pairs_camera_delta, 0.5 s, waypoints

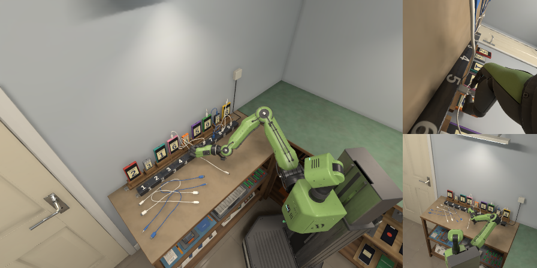R -55 81 1285, -63 -36 69, -77 43 -47, 10, tips 18 29 107, 18 65 107, 6 43 73, -10 40 66. Base. Camera 1041, -3 -70 -72

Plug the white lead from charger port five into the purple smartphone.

position x=+62 y=+7 z=-48 rotation rx=+1.5 ry=-3.9 rz=+4.4 grip=-1 thumb thumb_x=+0 thumb_y=+1 thumb_z=+0 index index_x=+0 index_y=-1 index_z=+0 middle middle_x=+0 middle_y=+0 middle_z=+1 ring ring_x=+0 ring_y=+0 ring_z=+0 | base forward=+0 left=+0 turn_left=+0.0
